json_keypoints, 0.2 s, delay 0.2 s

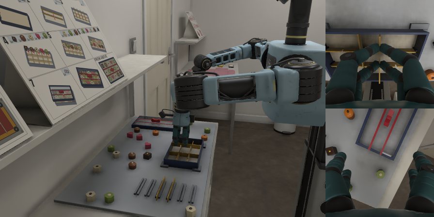R 462 -315 944, 38 18 -91, 42 -91 0, 112, tips 19 -66 131, 19 66 131, -19 66 131, -19 -66 131. L 416 -22 874, 0 0 -100, 0 -100 0, 0, tips 19 6 130, 19 -7 131, -19 -6 131, -19 6 131. Base. Camera 250 999 1364, 22 -92 -32, -97 -23 1
{"right": {"points": [415.9, -336.3, 1052.9, 434.1, -255.0, 944.2, 489.6, -374.5, 944.0], "thumb": [18.6, -65.9, 131.1], "index": [18.6, 65.9, 131.1], "middle": [-18.6, 65.8, 131.2], "ring": [-18.6, -65.8, 131.2]}, "left": {"points": [416.0, -21.8, 994.5, 416.0, -31.6, 874.4, 416.0, -11.6, 874.5], "thumb": [18.5, 6.2, 130.1], "index": [18.6, -6.6, 130.5], "middle": [-18.6, -6.5, 130.5], "ring": [-18.6, 6.4, 130.7]}, "base": [0.0, 0.0, 0.000]}

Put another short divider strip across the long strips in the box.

{"right": {"points": [416.0, -336.4, 1052.8, 434.1, -255.1, 944.2, 489.6, -374.6, 943.9], "thumb": [18.6, -65.8, 131.2], "index": [18.6, 65.7, 131.2], "middle": [-18.6, 65.7, 131.2], "ring": [-18.6, -65.7, 131.2]}, "left": {"points": [415.4, -21.6, 983.3, 415.4, -31.5, 863.3, 415.5, -11.5, 863.3], "thumb": [18.5, -5.5, 124.3], "index": [18.6, 13.4, 119.1], "middle": [-18.6, 13.5, 119.1], "ring": [-18.6, -13.7, 119.2]}}
